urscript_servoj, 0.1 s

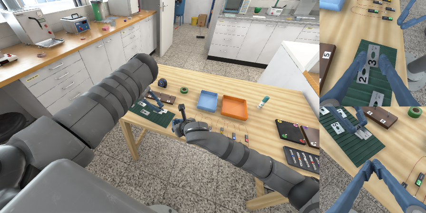R joints 53 16 -81 109 42 -79 -120, 518 136 72, 58 47 -67, 75 -64 19, 0. L joints 94 -4 132 70 -46 -118 67, 587 265 64, 2 -75 -66, -100 -4 0, 28. Camera 93 34 628, 64 29 -71, 42 -91 0
servoj([0.9309, 0.2741, -1.4070, 1.8962, 0.7287, -1.3870, -2.0901]) # right
rq_move(255) # right
servoj([1.6343, -0.0703, 2.3012, 1.2150, -0.8003, -2.0594, 1.1779]) # left
rq_move(197) # left

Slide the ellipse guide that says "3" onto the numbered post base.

servoj([0.9328, 0.2814, -1.4044, 1.9098, 0.7381, -1.3983, -2.0857]) # right
rq_move(254) # right
servoj([1.6344, -0.0433, 2.3063, 1.2375, -0.6876, -2.0214, 1.2560]) # left
rq_move(216) # left
